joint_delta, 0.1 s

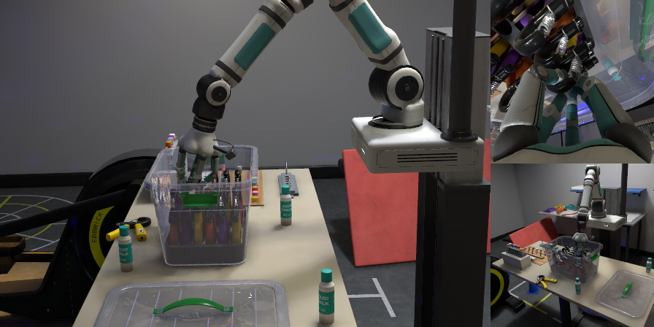R joints -17 27 110 -10 27 21, 616 145 192, 30 0 -96, 95 7 29, 14, tips 0 -25 146, 8 -4 148, 6 8 148, -6 8 149, -4 -4 150. Torso joints 691. Base. Camera 449 1919 718, 1 -97 -26, -100 0 -3

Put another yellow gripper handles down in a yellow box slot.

R500502499502501498486t500502499i497502497m497497497r504495496l502503498 B500500500
